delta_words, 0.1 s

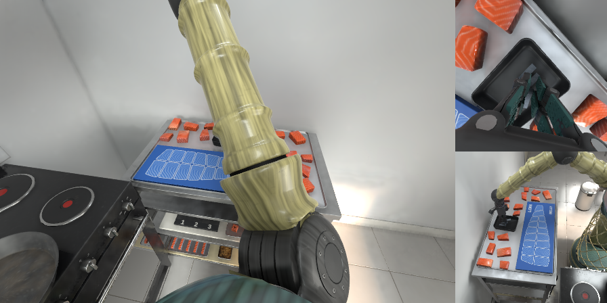R 11 566 857, 0 100 0, 97 0 26, 13. Base. Head -59 40. Camera 625, 0 65 76, 100 0 0

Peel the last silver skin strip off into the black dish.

R left 1 down 5 near 2 tipaway 0 close 3 B500500500
